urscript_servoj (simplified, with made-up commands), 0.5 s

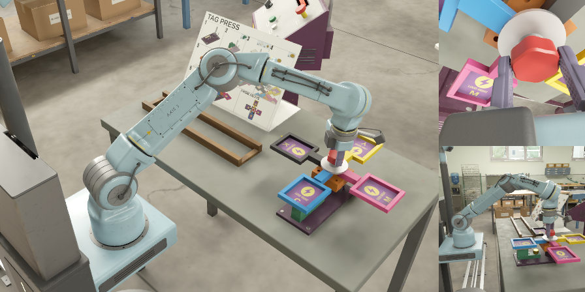R joints 12 50 -59 72 15 95 124, 520 -390 140, 2 0 -100, 65 76 2, 44. Torso joints 454. Base. Camera -394 -836 952, 56 55 -62, 70 -72 0
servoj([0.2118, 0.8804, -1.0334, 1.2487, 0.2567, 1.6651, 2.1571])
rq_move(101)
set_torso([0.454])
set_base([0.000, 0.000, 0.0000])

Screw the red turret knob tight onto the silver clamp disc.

servoj([0.1551, 0.9334, -1.1466, 1.2918, 0.3155, 1.6964, 2.4514])
rq_move(139)
set_torso([0.453])
set_base([0.000, 0.000, -0.0002])
